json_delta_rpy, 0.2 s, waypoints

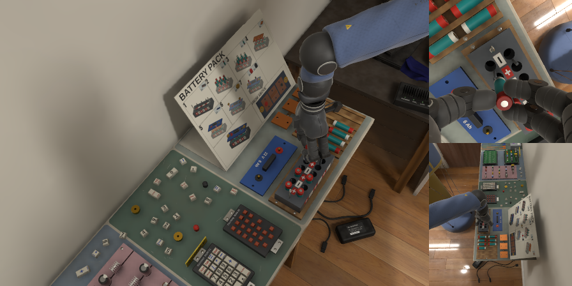R 712 -86 108, -9 1 -100, -99 11 9, 5, tips 0 -15 158, 15 12 159, -15 13 160. Base. Camera 227 318 1092, 53 -15 -83, -40 -91 -9

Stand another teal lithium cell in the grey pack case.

{"arm": {"position": {"x": 0.4, "y": -0.1, "z": -9.6}, "rotation": {"roll": 0.1, "pitch": -0.3, "yaw": -0.2}, "grip": 0.00, "thumb": {"thumb_x": 0.0, "thumb_y": 4.7, "thumb_z": -2.8}, "index": {"index_x": 0.0, "index_y": -3.5, "index_z": -1.8}, "middle": {"middle_x": 0.0, "middle_y": -5.8, "middle_z": -2.9}}}
